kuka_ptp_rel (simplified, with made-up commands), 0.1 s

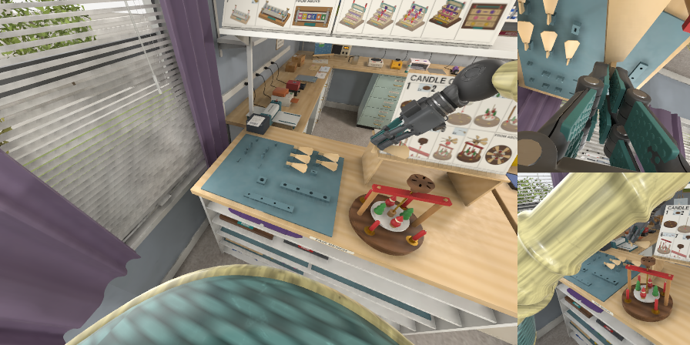R joints 140 41 37 105 -26 -54 111, 717 -152 309, -2 52 -85, -100 -7 -2, 4. Torso joints 672. Camera 125 29 661, 64 26 -72, 38 -93 0

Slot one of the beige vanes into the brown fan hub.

PTP_REL {A1 1.62, A2 2.18, A3 -1.08, A4 0.73, A5 -0.89, A6 -1.95, A7 -0.73}
GRIP(0.1)
